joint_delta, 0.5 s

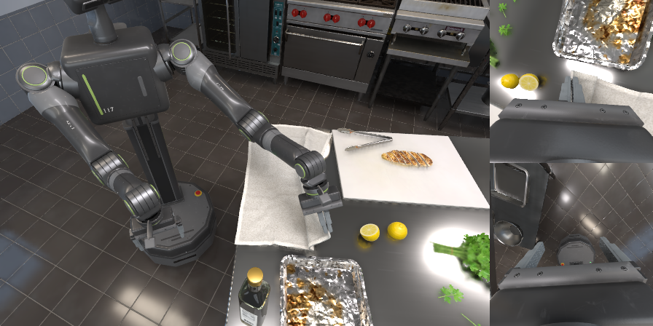R joints 54 -17 65 -6 -116 22, 601 8 71, 0 0 -100, 0 -100 0, 110. L joints 51 34 51 24 -74 -28, 756 479 101, 52 13 -84, -24 -92 -30, 2. Torso joints 766. Camera 1060 115 834, -64 23 -73, 35 94 -1

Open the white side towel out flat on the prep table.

R500500500500500500500 L497478297414854535499
